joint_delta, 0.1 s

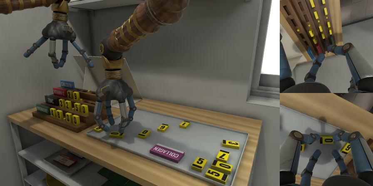R joints 34 40 -102 72 42 -69 3, 581 -75 55, 0 0 -100, 63 77 0, 59, tips 0 -39 179, 39 0 179, 0 39 179, -39 0 179. L joints 30 27 -50 87 13 -109 34, 674 235 262, -4 16 -99, -97 -25 0, 20, tips 0 20 179, 145 0 157, 0 -20 179, -146 0 157. Torso joints 691. Base. Camera -33 -386 377, 91 32 -28, 32 -95 -2

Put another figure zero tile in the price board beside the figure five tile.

R493497504487501507496501t500500501i500500500m500500500r501500500 L500500500500500500500501t500500500m500500500r501500501 B500500500
